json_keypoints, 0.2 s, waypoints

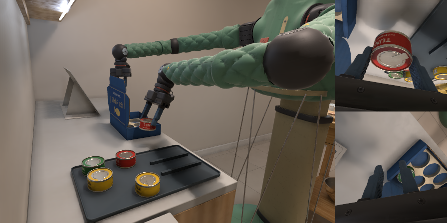R 804 -384 1022, -3 12 -99, -93 35 7, 28. L 735 38 962, 43 19 -88, -40 91 0, 64. Base. Camera 904 800 1204, -30 -92 -25, -95 30 5
{"right": {"points": [807.1, -397.7, 1140.8, 826.0, -392.1, 1020.0, 781.0, -375.2, 1023.4]}, "left": {"points": [683.8, 15.4, 1068.1, 718.1, 76.9, 962.1, 752.2, -0.3, 962.0]}, "base": [0.0, 0.0, 0.000]}

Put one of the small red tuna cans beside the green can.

{"right": {"points": [806.9, -397.7, 1140.8, 825.9, -392.1, 1020.1, 780.9, -375.2, 1023.4]}, "left": {"points": [680.5, -54.3, 1066.7, 706.1, 10.0, 961.8, 749.3, -50.8, 961.6]}}
